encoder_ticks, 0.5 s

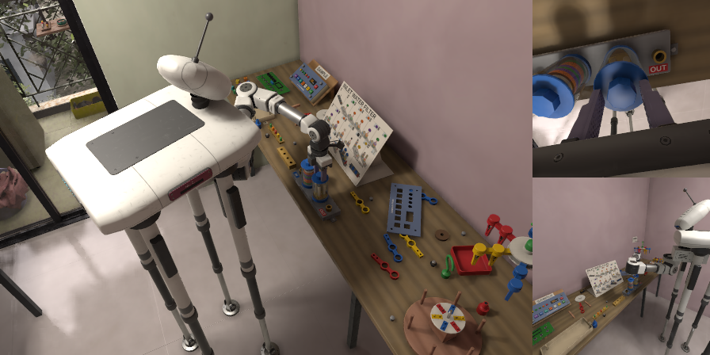R joints -48 99 86 136 81 87 -73, 550 -118 166, 0 0 -100, -26 -97 0, 44. Torso joints 668. Base. Camera -294 -949 1334, 41 58 -70, 76 -64 -10
1501,3169,3023,3599,2972,3033,1213,44,668,0,0,2048

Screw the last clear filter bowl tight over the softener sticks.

1500,3224,3044,3602,2954,2980,482,44,668,0,0,2048
